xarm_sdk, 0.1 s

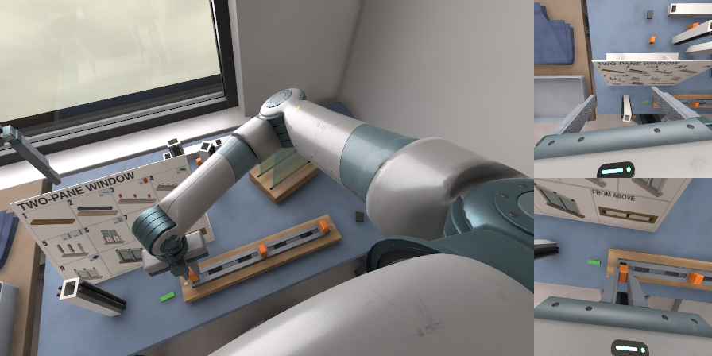R 396 34 102, 0 0 -100, -14 -99 0, 18. L 610 252 374, 0 0 -100, 0 -100 0, 128. Base. Head -30 54. Camera 120 -34 809, 51 -30 -81, -50 -87 0
right.set_servo_cartesian([396.1, 33.9, 101.7, 179.8, 0.1, -8.3])
right.set_gripper_position(120)
left.set_servo_cartesian([609.7, 252.3, 373.9, 180.0, 0.1, 0.1])
left.set_gripper_position(850)
base.move(0.0, 0.0, 0.0)
head.move(-30.1, 54.0)

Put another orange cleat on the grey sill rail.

right.set_servo_cartesian([395.7, 34.2, 94.9, 180.0, 0.1, -8.2])
right.set_gripper_position(1)
left.set_servo_cartesian([609.8, 252.2, 373.8, 180.0, 0.1, 0.1])
base.move(0.1, 0.0, 0.0)
